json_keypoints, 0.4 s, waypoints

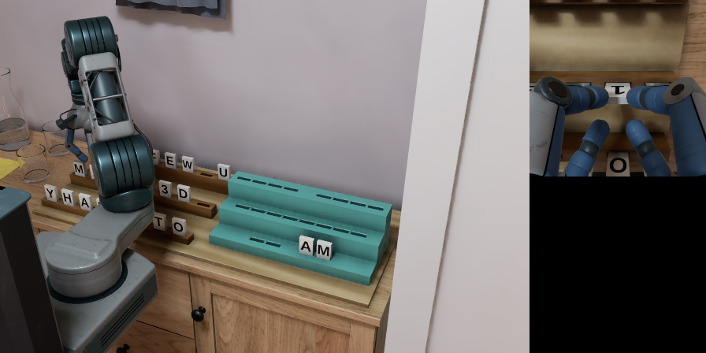R 491 323 117, 0 0 -100, 70 71 0, 33, tips 0 -26 158, 25 0 157, 0 26 157, -26 0 158. Base. Camera -654 -722 917, 78 36 -51, 42 -91 -1
{"arm": {"points": [491.4, 323.2, 237.0, 472.4, 304.2, 117.2, 509.3, 341.7, 116.9], "thumb": [0.0, -25.9, 157.5], "index": [25.5, 0.0, 157.4], "middle": [0.0, 25.7, 157.3], "ring": [-25.8, 0.0, 157.6]}, "base": [0.0, 0.0, 0.000]}

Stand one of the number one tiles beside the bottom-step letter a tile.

{"arm": {"points": [491.5, 323.2, 202.2, 476.4, 308.2, 82.3, 505.9, 338.2, 82.2], "thumb": [0.0, -20.9, 157.5], "index": [20.5, 0.0, 157.4], "middle": [0.0, 20.7, 157.3], "ring": [-20.8, 0.0, 157.6]}}
